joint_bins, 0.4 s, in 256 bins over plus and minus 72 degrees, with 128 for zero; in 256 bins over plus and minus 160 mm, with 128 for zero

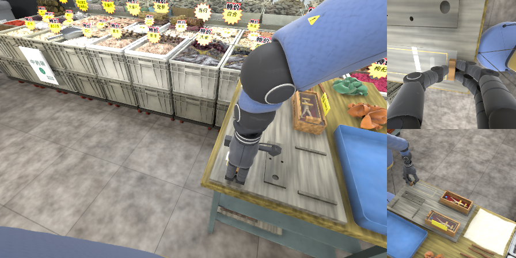R joints 133 2 -116 135 -48 8 26, 464 104 44, 15 3 -99, -96 -22 -16, 10, tips 0 -16 176, 15 17 177, -15 16 178. Torso joints 501. Base. Camera 124 43 521, 61 40 -69, 55 -84 0

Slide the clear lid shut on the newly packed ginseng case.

130 130 130 128 128 131 128 0 128 128 128 128 128 128 128 128 128 128 128 128 128
